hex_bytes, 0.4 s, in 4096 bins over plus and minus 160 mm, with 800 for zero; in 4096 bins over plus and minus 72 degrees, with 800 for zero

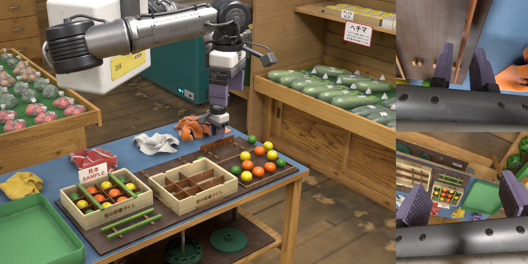R 64 411 1056, 0 100 0, -40 0 -92, 94. L 81 940 1925, 0 100 -1, -60 1 80, 26. Base. Camera 1019, 0 44 90, 100 0 0

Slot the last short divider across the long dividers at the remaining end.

8008008008008008000007F28068027F680380EB8D800800800
